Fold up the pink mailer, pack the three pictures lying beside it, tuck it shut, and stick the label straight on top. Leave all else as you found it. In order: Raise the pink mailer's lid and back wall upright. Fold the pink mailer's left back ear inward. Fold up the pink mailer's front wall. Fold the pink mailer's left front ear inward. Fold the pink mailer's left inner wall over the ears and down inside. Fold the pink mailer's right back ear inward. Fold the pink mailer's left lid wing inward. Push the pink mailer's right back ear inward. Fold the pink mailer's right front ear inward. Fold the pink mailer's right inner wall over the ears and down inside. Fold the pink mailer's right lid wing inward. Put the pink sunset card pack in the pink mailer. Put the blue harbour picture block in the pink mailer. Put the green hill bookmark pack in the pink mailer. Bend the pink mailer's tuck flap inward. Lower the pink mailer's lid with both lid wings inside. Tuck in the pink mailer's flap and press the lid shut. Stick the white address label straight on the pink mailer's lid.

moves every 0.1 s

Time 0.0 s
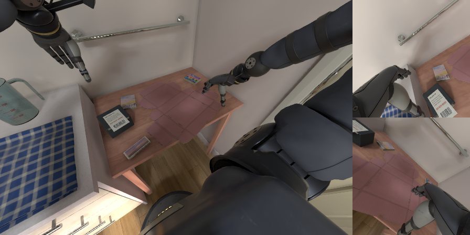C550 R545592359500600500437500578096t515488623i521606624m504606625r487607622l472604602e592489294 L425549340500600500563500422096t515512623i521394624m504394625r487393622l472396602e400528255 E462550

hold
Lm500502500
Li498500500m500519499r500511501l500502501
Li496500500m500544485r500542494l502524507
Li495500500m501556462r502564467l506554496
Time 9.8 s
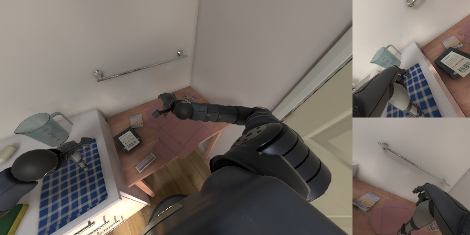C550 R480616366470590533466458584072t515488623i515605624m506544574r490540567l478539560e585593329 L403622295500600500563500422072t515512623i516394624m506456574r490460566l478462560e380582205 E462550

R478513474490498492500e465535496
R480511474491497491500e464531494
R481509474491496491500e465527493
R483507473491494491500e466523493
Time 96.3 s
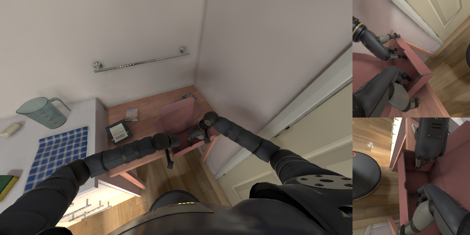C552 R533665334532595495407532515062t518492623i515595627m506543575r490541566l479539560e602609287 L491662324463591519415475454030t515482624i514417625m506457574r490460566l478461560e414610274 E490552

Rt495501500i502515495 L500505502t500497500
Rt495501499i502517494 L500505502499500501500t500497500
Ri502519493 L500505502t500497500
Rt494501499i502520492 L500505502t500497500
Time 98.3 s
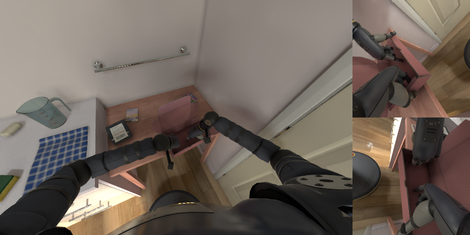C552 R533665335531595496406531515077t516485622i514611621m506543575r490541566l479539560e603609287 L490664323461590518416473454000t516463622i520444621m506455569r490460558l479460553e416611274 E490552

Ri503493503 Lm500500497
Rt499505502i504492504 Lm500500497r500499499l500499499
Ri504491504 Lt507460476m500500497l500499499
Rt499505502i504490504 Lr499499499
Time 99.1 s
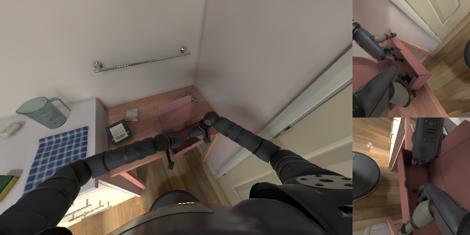C552 R533665335531595496406531516073t515488623i514608622m506543575r490541566l479539560e603609287 L491664323461590518415473454000t517463622i520444622m506453565r490457556l478458551e416611274 E490552

Lt507461475
R504510497498498495500i505489504
R505510497498496495500i505489504
R506510497498494494500t499501500i505489504 Lm500502499
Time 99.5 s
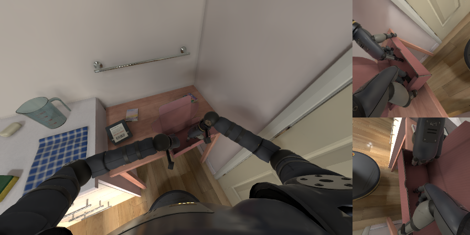C552 R533665335531595497406531514070t516490623i514607623m506543575r490541566l479539560e603609287 L491664323461590518415473454000t518462622i520444622m506453564r489457556l478458551e416611274 E490552

R507510496497492494500t499500500
R507510495497492495500i506489504 Lt507461476
R507510495497492495500
R506510496497493495500t498499500
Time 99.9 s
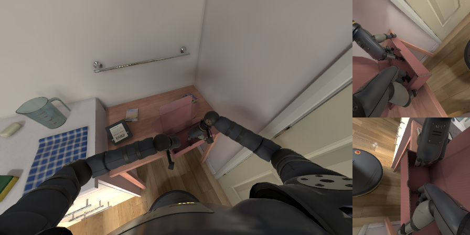C552 R533665335531595500405531506069t516490623i514604624m506543575r490541566l479539560e603608288 L491664323462590519415473454000t518461622i520443622m506454563r489457556l478458551e416611274 E490552

hold
Ri507494502
Rt497500500
Ri506497502
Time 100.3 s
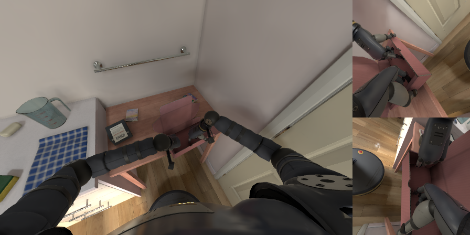C552 R534665335531595500405531504069t516488623i516600625m506543575r490541566l479539560e603608288 L491664323462590519415473454000t519461622i520443622m506454563r489457556l478458551e416611274 E490552

R505510497i505499501
Rt496501500i505500501
R505509497t496501500i505500501
R504504497
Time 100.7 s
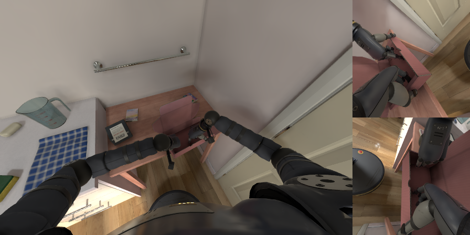C552 R534665335532595500405531504069t515488623i516602625m506543575r490541566l479539560e603608288 L491664323462590519415473454000t519461622i520443622m506454562r489457556l478458551e416611274 E490552

R504494497498498495500i505500500 Lt508462476i500521490
R503479498i504500500
R500464501499500498500t501499500i498503499
R499461502499502499500t502499500i495504499
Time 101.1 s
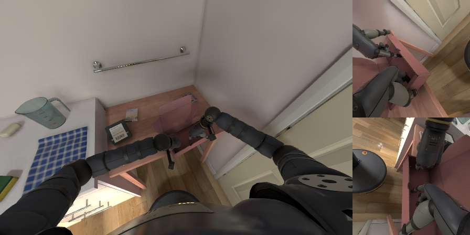C552 R535656333535594499406535503070t513488623i520603625m506543575r490541566l479539560e604605290 L491664323462591518415473454000t519461622i518442622m506454562r489457556l478458551e416611273 E490552

R498468503498505501500 Li502520490
R497482505496509504500t502500500
R497494507495513505500 L499502501
R497499507495514505500 L495501499
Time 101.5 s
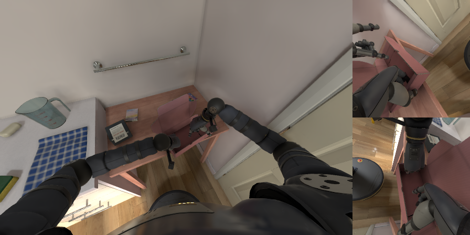C552 R533647335530595490406531513071t515488623i516604624m506543575r490541566l479539560e604604292 L491664323462591518415473455000t519460622i517442622m506454562r489457556l478458551e416611274 E490552

R496499507496513505500 L489500497501501500500
R496499506496513505500 L482500494501502500500
R496499506495514505500 L478501492500502499500t506460475i505527487
R497499506495514505500 L476501492500502499500t503462477i505528487
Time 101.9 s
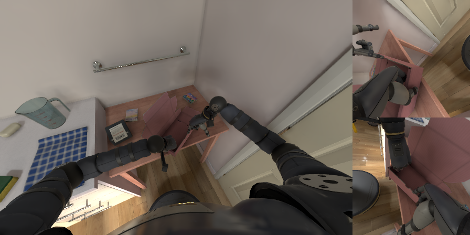C552 R531646337521596479408526529071t515488623i516604624m506543575r490541566l479539560e603605291 L486663320463591519414474456000t523458621i516440622m506454562r489457556l478458551e409609270 E490552

R498499507495513505500i499502499 L476501492500502500500
R499500507495513505500 L476502491500502500500i507531485
R500499507495513505500i500502499 L476502491500502500500t500464477i507533483
R501498507494513505500 L476502491
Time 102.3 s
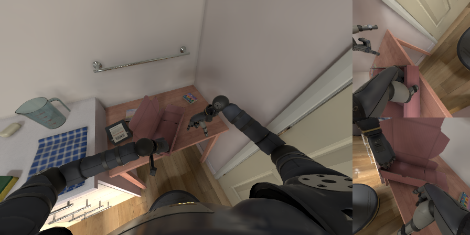C552 R530646340506594467415522547070t515488623i515603624m506543575r490541566l479539560e603607289 L475663316464591521412474460000t527453621i516438624m506454563r489457556l478458551e399606264 E490552

R502499508493512506500 L476503491500502500500t497466478i507534482
R504499508492512506500 L476503491
R506499508492512505500 L475503491500502500500e479486488
R507499508492511505500 L475503491500502500500t496466478i508535481e480486488
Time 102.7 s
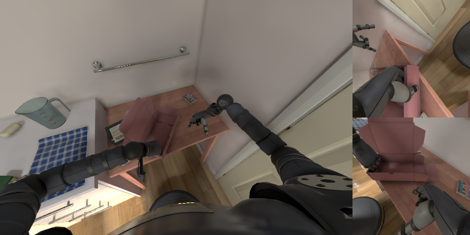C552 R531645343493590458422521559070t515488623i515602625m506543575r490541566l479539560e603607288 L466663313465591522411475462000t526453621i516438624m506454563r489457556l478458551e390601258 E490552

R507499508492511506500 L478503493499502501500e484490487
R507498508492511506500 L485505495t495466478e491495490
R508499508491511505500 L491506497e495497494
R508500508491511505500
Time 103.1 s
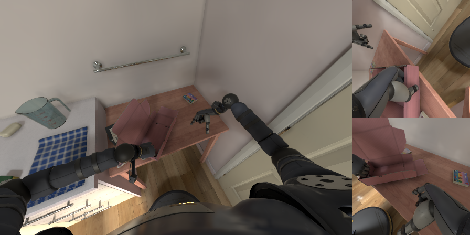C552 R534644346475582448432524570070t515488623i515602625m506543575r490541566l479539560e603608288 L459663310465591523410475464000t526453622i515438624m506455562r489457556l478458551e385598254 E490552

R507499508492510505500 Lt494466478i508536480
R505499506493509504500
R503500504495506503500
R501500502498503502500 Lt493466478
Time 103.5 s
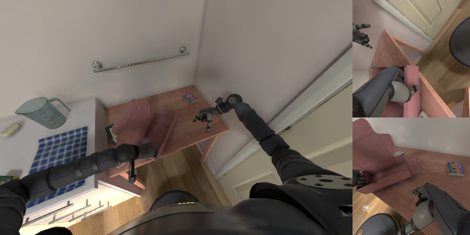C552 R536643349463574444440528575070t515488623i515602625m506543575r490541566l479539560e603608287 L459663310465591523410474464000t526453622i515438624m506455562r489457556l478458551e385598254 E490552

hold
Lt492466478i508537479
hold
Lt491466478
hold
hold
Lt490466478
hold
hold
Lt488466478i507538478
hold
hold
hold
hold
hold
hold
Lt487466478i507539477
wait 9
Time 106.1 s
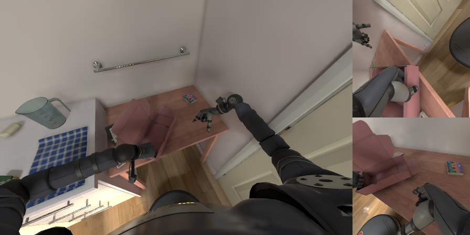C552 R536643349462573444441527576070t515488623i515602625m506543575r490541566l479539560e603608287 L459663310465591523410475464000t525454622i516438624m506455562r489457556l478458551e385598254 E490552

hold
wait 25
L497505500500502501500t487468480i507537479
L497505500500503501500t485472483i506534482
L498505500500505501500t484475485i505531485
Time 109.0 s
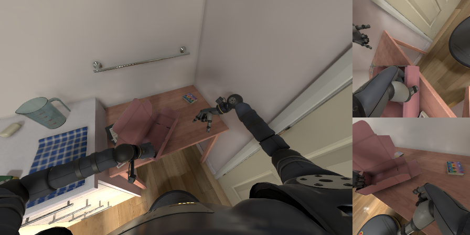C552 R536643349462573444441527576070t515488623i515603625m506543575r490541566l479539560e603608287 L459663310465591524410475466000t524455623i516438624m506455562r489457556l478458551e385598254 E490552

L499504499500506500500t484476487i505528487
L499503500499506500500t485477487i505526488
L499503500499506501500t486477488i504525489
L500502501500505501500t489478488i504523490
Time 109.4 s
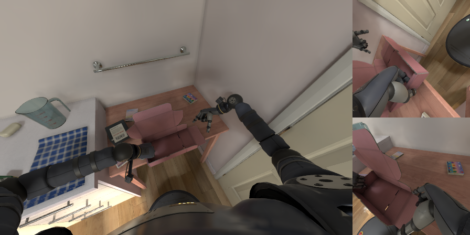C552 R536643349462573444441527576070t515488623i515603625m506543575r490541566l479539560e603608287 L459663310468591526407475473000t516458624i516439624m506455561r489457556l478458551e384596255 E490552

L500502500501504501500t495477489i504521492
Lt501478490i503519492
hold
Lt503478491i501517493
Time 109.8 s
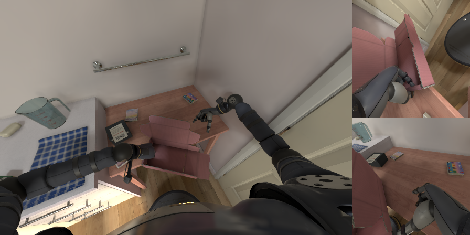C552 R536643349462573444441527576070t515488623i515603625m506543575r490541566l479539560e603608286 L459663310469591528406475477000t508459623i518440623m506454561r489457556l478458551e384596255 E490552

hold
Lt504478491
hold
Lt505478490
hold
Lt506478491
hold
Lt507477491i502516494
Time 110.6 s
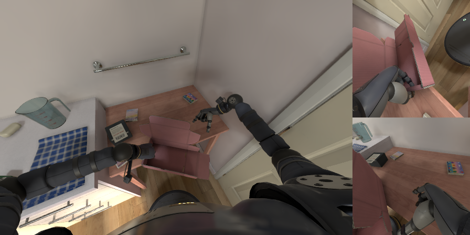C552 R536643349462573444441527576071t515488623i515603624m506543575r490541566l479539560e603608286 L459663310469591528406475477000t509459623i517440623m506454561r489457556l478458551e384596255 E490552

hold
Lt508477491
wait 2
Lt508477490
hold
Lt510477490i501516494
